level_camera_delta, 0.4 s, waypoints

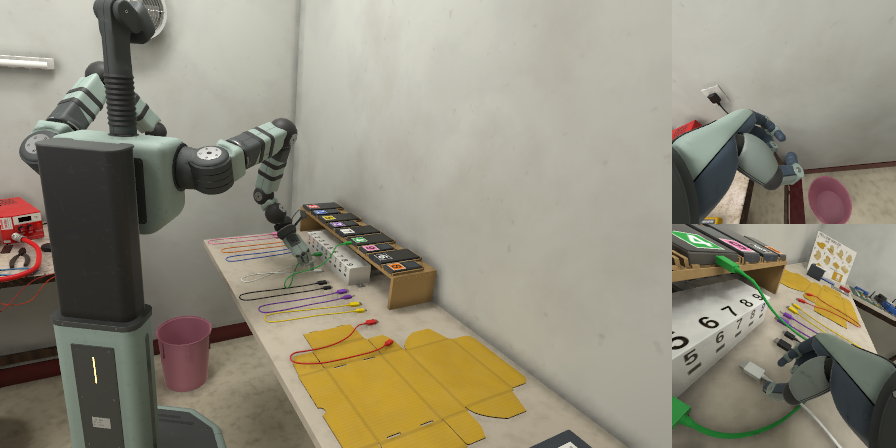R -41 614 1316, 39 90 18, 43 0 -90, 16, tips 13 19 104, 13 60 105, 5 36 63, -8 34 56. L -608 446 1642, 31 87 39, 78 0 -63, 11, tips 15 -23 90, 14 -56 91, 6 -36 62, -8 -34 55. Base. Camera 647, 3 33 94, 100 -8 0

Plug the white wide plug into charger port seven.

R509505504500500500501t500500500i500500500m501500500r499500500 L500500500500500500501t500501500i500501500m500500500r500500500 B500500500
